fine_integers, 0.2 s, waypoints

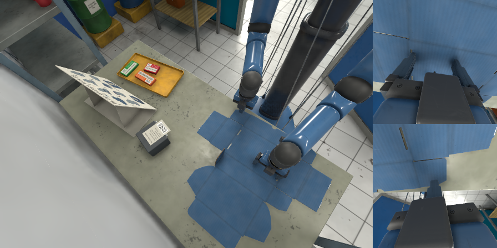R 334 -123 31, -1 0 -100, 3 -100 0, 0. L 527 98 15, 2 0 -100, -5 -100 0, 94. Base. Camera 791 -15 820, -28 -34 -90, -57 81 -13
33442,-12253,3099,31397,461,-98,0,52722,9782,1513,31396,-800,245,9392,0,0,0

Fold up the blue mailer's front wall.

32732,-10262,3239,31233,3976,-82,0,50997,9955,80,31372,-979,-17,9400,0,0,0
